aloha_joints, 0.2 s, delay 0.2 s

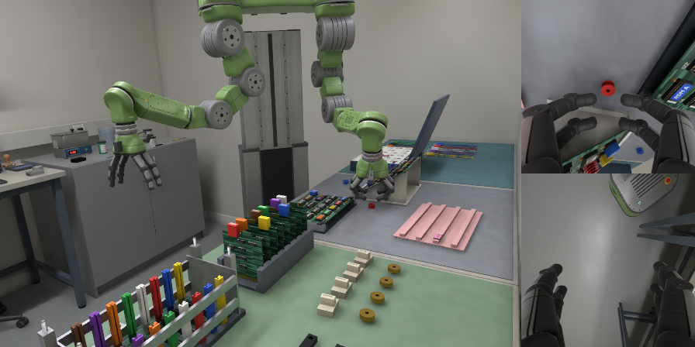R joints 65 -31 74 68 122 146 1, 228 -519 140, 0 0 -100, 57 82 0, 126, tips 18 -74 147, 18 74 147, -18 74 147, -18 -74 147. L joints -5 -38 68 62 120 137 -170, 330 210 29, -26 16 -95, -52 -85 1, 29, tips 18 23 131, 18 -22 131, -18 -23 131, -18 23 131. Torso joints 822. Base. Camera 1348 -353 425, -95 19 -26, 21 98 -6
[-0.082, -0.670, 1.189, 1.080, 2.093, 2.397, -2.974, 0.23, 0.018, 0.023, 0.131, 0.018, -0.022, 0.131, -0.018, -0.023, 0.131, -0.018, 0.023, 0.131, 1.140, -0.534, 1.293, 1.187, 2.122, 2.543, 0.021, 1.00, 0.018, -0.074, 0.147, 0.018, 0.074, 0.147, -0.018, 0.074, 0.147, -0.018, -0.074, 0.147, 0.822, 0.000, 0.000, 0.000]

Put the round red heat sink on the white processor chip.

[-0.080, -0.654, 1.162, 1.079, 2.108, 2.376, -2.958, 0.23, 0.018, 0.023, 0.131, 0.018, -0.022, 0.131, -0.018, -0.023, 0.130, -0.018, 0.023, 0.131, 1.139, -0.534, 1.293, 1.187, 2.121, 2.543, 0.021, 1.00, 0.018, -0.074, 0.147, 0.018, 0.074, 0.147, -0.018, 0.074, 0.147, -0.018, -0.074, 0.147, 0.821, 0.000, 0.000, 0.000]
